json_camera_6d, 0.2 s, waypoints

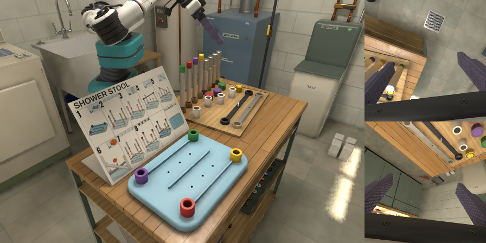R 132 -338 944, 64 60 48, -11 -55 83, 128. L 100 -601 1412, 1 83 55, 15 -55 82, 128. Base. Camera 618, 0 -83 -55
{"right": {"position": [0.132, -0.338, 0.944], "rotation": [-0.759, 0.586, 0.285, -0.110, -0.546, 0.830], "gripper": 0.128}, "left": {"position": [0.100, -0.601, 1.412], "rotation": [-0.989, -0.079, 0.129, 0.151, -0.545, 0.824], "gripper": 0.128}, "base": [0.000, 0.000, 0.000]}

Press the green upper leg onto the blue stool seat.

{"right": {"position": [0.112, -0.338, 0.944], "rotation": [-0.758, 0.586, 0.285, -0.111, -0.547, 0.830], "gripper": 0.088}, "left": {"position": [0.101, -0.601, 1.412], "rotation": [-0.989, -0.079, 0.128, 0.151, -0.546, 0.824], "gripper": 0.128}, "base": [0.000, 0.000, -0.001]}
